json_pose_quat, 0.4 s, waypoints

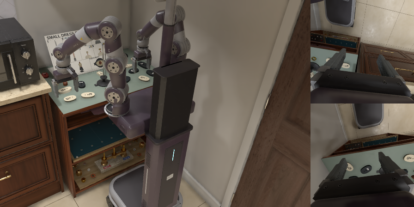R 320 -140 993, 0 0 -100, 0 100 0, 94. L 247 374 1033, 0 0 -100, 0 100 0, 94. Base. Camera -995 806 1884, 63 -52 -58, -59 -80 7
{"right": {"position": [0.320, -0.140, 0.993], "rotation": [0.001, 0.000, -1.000, 0.000], "gripper": 0.094}, "left": {"position": [0.247, 0.374, 1.033], "rotation": [0.000, 0.000, -1.000, 0.001], "gripper": 0.094}, "base": [0.000, 0.000, 0.000]}

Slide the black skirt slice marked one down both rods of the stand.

{"right": {"position": [0.325, -0.144, 0.941], "rotation": [-0.002, 0.022, -1.000, 0.007]}, "left": {"position": [0.247, 0.374, 0.981]}}
